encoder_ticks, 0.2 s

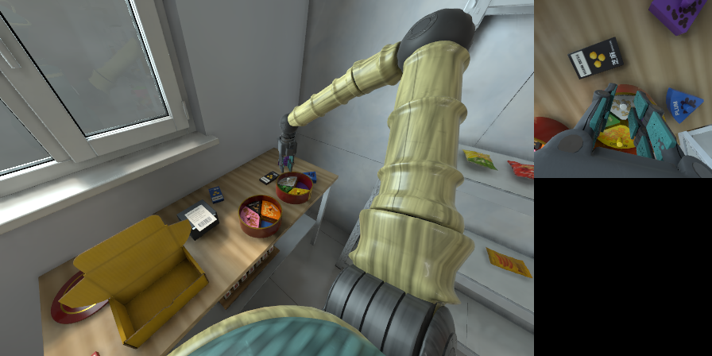R joints 152 47 -6 100 -50 -51 32, 656 -601 104, 0 0 -100, -46 -89 0, 31. Torso joints 497. Base. Camera 119 -56 637, 61 -48 -62, -62 -79 0
3781,2580,1981,3190,1482,1467,2414,31,497,0,0,2048

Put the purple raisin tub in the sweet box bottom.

3716,2606,2037,3083,1488,1423,2290,34,497,0,0,2048
